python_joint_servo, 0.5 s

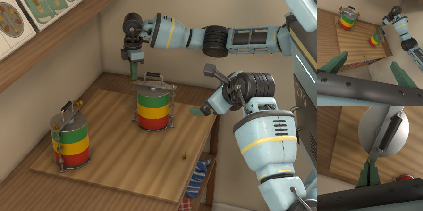R joints 78 36 -32 48 -135 104 160, 588 -477 213, 0 0 -100, -27 96 -1, 3. L joints 77 44 -39 132 84 -71 -139, 390 71 438, 33 -77 -55, -71 -59 38, 110. Torso joints 497. Base. Camera 579 1136 1074, -4 -85 -53, -100 5 0
right.servo_j([1.362, 0.621, -0.565, 0.832, -2.352, 1.815, 2.799])
right.gripper.move(0.003)
left.servo_j([1.337, 0.774, -0.684, 2.310, 1.464, -1.233, -2.430])
left.gripper.move(0.110)
torso.move(0.497)
base.move(0.000, 0.000, 0.000)

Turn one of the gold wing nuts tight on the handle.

right.servo_j([1.360, 0.621, -0.562, 0.827, -2.346, 1.810, 2.791])
right.gripper.move(0.039)
left.servo_j([1.339, 0.772, -0.684, 2.309, 1.463, -1.234, -2.429])
